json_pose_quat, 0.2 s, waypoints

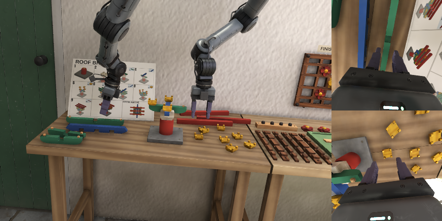R 208 -66 112, 0 -1 -100, -53 -85 1, 53. L 517 247 72, 14 22 -97, 85 -53 0, 34. Base. Camera -670 707 508, 79 -53 -32, -54 -84 7
{"right": {"position": [0.208, -0.066, 0.112], "rotation": [0.003, 0.961, -0.275, 0.002], "gripper": 0.053}, "left": {"position": [0.517, 0.247, 0.072], "rotation": [0.062, -0.867, -0.481, -0.113], "gripper": 0.034}, "base": [0.000, 0.000, 0.000]}

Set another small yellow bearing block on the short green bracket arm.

{"right": {"position": [0.206, -0.068, 0.077], "rotation": [-0.001, 0.954, -0.300, 0.002]}, "left": {"position": [0.517, 0.246, 0.072]}, "base": [0.000, 0.000, -0.001]}
